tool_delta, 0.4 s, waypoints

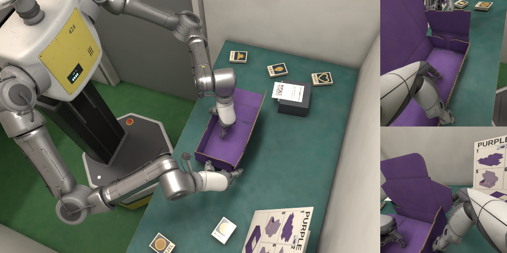R -21 1071 415, 22 71 67, 94 5 -35, 66, tips 10 -5 133, 16 108 135, 7 47 81, -11 43 71. L -50 1149 628, -37 90 23, -40 -38 83, 65, tips 10 4 134, 17 -108 135, 7 -47 80, -11 -44 71. Base. Camera 1188, -12 87 47, 99 13 0

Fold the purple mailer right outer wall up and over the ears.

R511480508475501511499t500501500i500500500m500500500r500499500 L498502513493501500479t501493502i500516502m500500500r500500500 B500500500
